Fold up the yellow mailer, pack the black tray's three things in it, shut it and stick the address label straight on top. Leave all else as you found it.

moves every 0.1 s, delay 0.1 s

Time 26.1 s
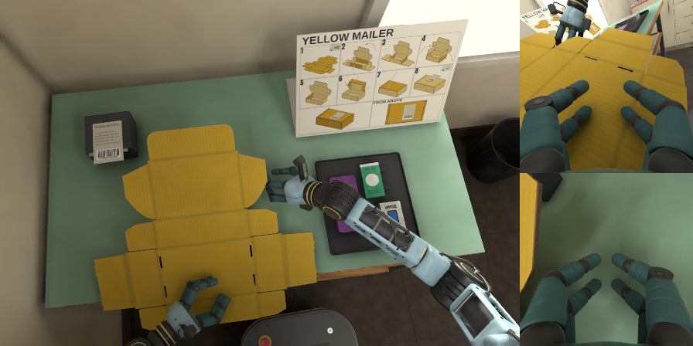C571 R512762334435564541574539555012t519486631i519514631m481514631r481486631e608726265 L478768266573520565551548429040t519528631i519472631m481473631r481527631e494734185

R470505496489502521500 L500504502504500501500r500502501
R463505495491499520500 Lm500499500
R458504494495495518500
R454502494498493515500 Lr500503501
R454501495500492513500 L500503503499499500500
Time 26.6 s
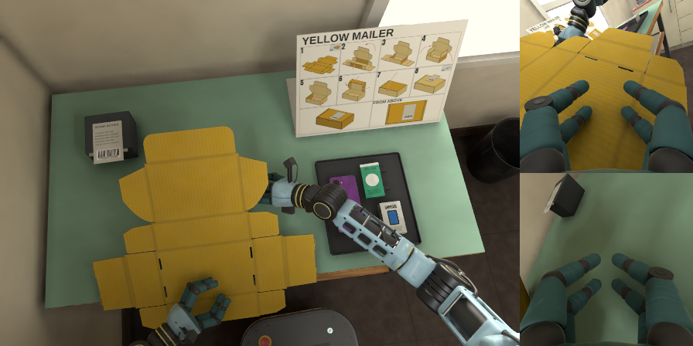C571 R497763332418548532557566549012t519486631i519514631m481514631r481486631e597727264 L478769265573515566550553432040t519528631i519472631m481474631r481527631e493734184

R458501496501492509500 L500503504495499500500m500498500e496499496
R465501496502493506500 L500502505490499499500m500498501e494498494
R478500498 L500502507485499499500
R488500499501498502500 L500502508480499498500m500498501
L500503509477499498500m500497501
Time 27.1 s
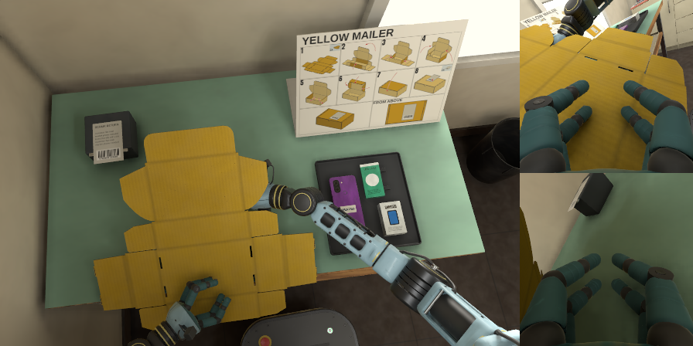C571 R482763330411538525545571554012t519486631i519514631m481514631r481486631e585723266 L478768266573520565551547428040t519528631i519472631m481474631r481527631e492734183

L500504509476499497500r500503501
L499505509475499497500m500496501
L499506509474500497500r500499499
L499507509474500496500m500495501r500498499
R499501502 L499508508475500496500m500495502
